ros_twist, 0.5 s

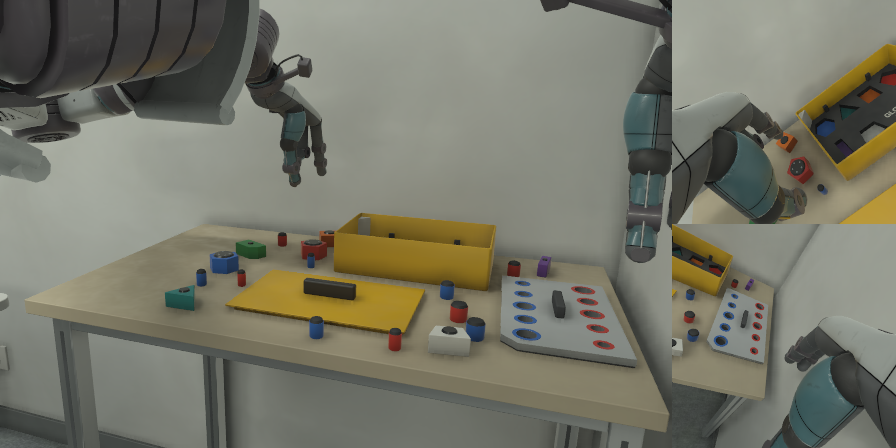R 444 -464 237, 0 0 -100, 100 0 0, 119, tips 21 -14 152, 30 130 154, 6 130 155. L 667 122 194, 2 0 -100, -98 -17 -2, 37, tips 28 -30 153, 30 -130 154, 7 -44 120. Base. Camera -99 -505 351, 79 56 -25, 58 -81 2

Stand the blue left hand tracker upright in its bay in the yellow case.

right_twist: {linear: {x: 0.000, y: 0.000, z: 0.000}, angular: {x: 0.00, y: 0.00, z: 0.00}}
right_gripper: {position: 0.119}
right_thumb: {thumb_x: 0.000, thumb_y: 0.000, thumb_z: 0.000}
right_index: {index_x: 0.000, index_y: 0.000, index_z: 0.000}
right_middle: {middle_x: 0.000, middle_y: 0.000, middle_z: 0.000}
left_twist: {linear: {x: -0.112, y: 0.131, z: -0.133}, angular: {x: 0.01, y: -0.06, z: 0.42}}
left_gripper: {position: 0.034}
left_thumb: {thumb_x: 0.000, thumb_y: 0.000, thumb_z: 0.000}
left_index: {index_x: 0.000, index_y: 0.000, index_z: 0.000}
left_middle: {middle_x: 0.001, middle_y: 0.006, middle_z: -0.022}
cmd_vel: {linear: {x: 0.000, y: 0.000}, angular: {z: 0.000}}
